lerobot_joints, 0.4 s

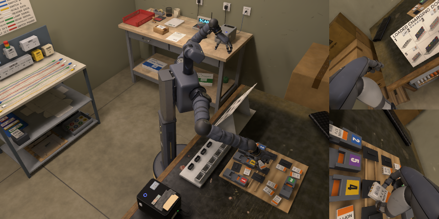R joints 56 118 -84 103 114 -25 -36, 326 -630 937, 2 -17 -98, 99 11 0, 19, tips 15 23 124, 16 69 125, 7 45 63, -10 42 56, -22 41 51. L joints 91 59 -38 108 107 -103 7, 420 250 1255, 0 0 -100, -65 76 0, 96, tips 15 12 123, 21 -106 124, 4 -106 125, -13 -107 122, -28 -104 102. Torso joints 692. Base. Camera -484 -1531 2362, 17 73 -66, 97 -26 -4
{"right_j1.pos": 55.9, "right_j2.pos": 117.6, "right_j3.pos": -84.1, "right_j4.pos": 103.3, "right_j5.pos": 113.7, "right_j6.pos": -25.5, "right_j7.pos": -36.0, "right_grip.pos": 19, "right_thumb_x.pos": 15.0, "right_thumb_y.pos": 23.4, "right_thumb_z.pos": 124.2, "right_index_x.pos": 15.9, "right_index_y.pos": 68.8, "right_index_z.pos": 125.3, "right_middle_x.pos": 6.6, "right_middle_y.pos": 45.2, "right_middle_z.pos": 62.6, "right_ring_x.pos": -10.4, "right_ring_y.pos": 42.2, "right_ring_z.pos": 55.9, "right_little_x.pos": -21.9, "right_little_y.pos": 41.3, "right_little_z.pos": 50.9, "left_j1.pos": 90.7, "left_j2.pos": 58.9, "left_j3.pos": -37.6, "left_j4.pos": 108.5, "left_j5.pos": 106.6, "left_j6.pos": -102.6, "left_j7.pos": 7.1, "left_grip.pos": 100, "left_thumb_x.pos": 15.1, "left_thumb_y.pos": 12.0, "left_thumb_z.pos": 123.1, "left_index_x.pos": 21.1, "left_index_y.pos": -105.7, "left_index_z.pos": 124.2, "left_middle_x.pos": 4.0, "left_middle_y.pos": -106.2, "left_middle_z.pos": 125.3, "left_ring_x.pos": -12.5, "left_ring_y.pos": -106.9, "left_ring_z.pos": 121.5, "left_little_x.pos": -28.1, "left_little_y.pos": -104.4, "left_little_z.pos": 102.2, "t1.pos": 692.2, "forward.pos": 0.0, "left.pos": 0.0, "turn_left.pos": 0.0}

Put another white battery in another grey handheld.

{"right_j1.pos": 64.8, "right_j2.pos": 119.9, "right_j3.pos": -89.7, "right_j4.pos": 115.5, "right_j5.pos": 118.8, "right_j6.pos": -31.7, "right_j7.pos": -56.6, "right_grip.pos": 4, "right_thumb_x.pos": 16.2, "right_thumb_y.pos": 39.0, "right_thumb_z.pos": 120.3, "right_index_x.pos": 17.6, "right_index_y.pos": 53.8, "right_index_z.pos": 121.1, "right_middle_x.pos": 6.6, "right_middle_y.pos": 44.4, "right_middle_z.pos": 63.2, "right_ring_x.pos": -10.6, "right_ring_y.pos": 42.4, "right_ring_z.pos": 55.7, "right_little_x.pos": -21.2, "right_little_y.pos": 40.5, "right_little_z.pos": 51.5, "left_j1.pos": 90.7, "left_j2.pos": 58.9, "left_j3.pos": -37.6, "left_j4.pos": 108.5, "left_j5.pos": 106.6, "left_j6.pos": -102.5, "left_j7.pos": 7.1, "left_grip.pos": 100, "left_thumb_x.pos": 15.1, "left_thumb_y.pos": 12.0, "left_thumb_z.pos": 123.1, "left_index_x.pos": 21.1, "left_index_y.pos": -105.7, "left_index_z.pos": 124.2, "left_middle_x.pos": 4.0, "left_middle_y.pos": -106.2, "left_middle_z.pos": 125.3, "left_ring_x.pos": -12.5, "left_ring_y.pos": -106.9, "left_ring_z.pos": 121.5, "left_little_x.pos": -28.1, "left_little_y.pos": -104.4, "left_little_z.pos": 102.2, "t1.pos": 692.2, "forward.pos": 0.0, "left.pos": 0.0, "turn_left.pos": 0.0}
